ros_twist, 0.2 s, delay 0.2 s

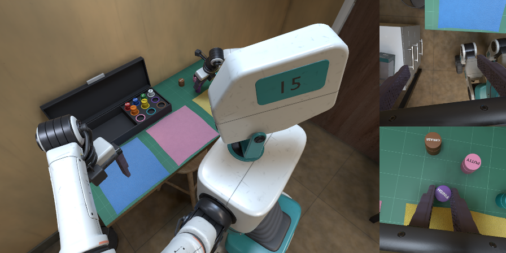R 505 -387 823, 41 -8 -91, -18 -98 0, 28. L 305 318 1067, 0 0 -100, 0 -100 0, 128. Base. Camera -20 366 1646, 38 -48 -79, -80 -60 -2

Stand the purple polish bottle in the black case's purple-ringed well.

right_twist: {linear: {x: 0.002, y: 0.003, z: 0.121}, angular: {x: 0.00, y: 0.00, z: 0.00}}
right_gripper: {position: 0.022}
left_twist: {linear: {x: 0.000, y: 0.000, z: 0.000}, angular: {x: 0.00, y: 0.00, z: 0.00}}
left_gripper: {position: 0.128}
cmd_vel: {linear: {x: 0.000, y: 0.000}, angular: {z: 0.00}}
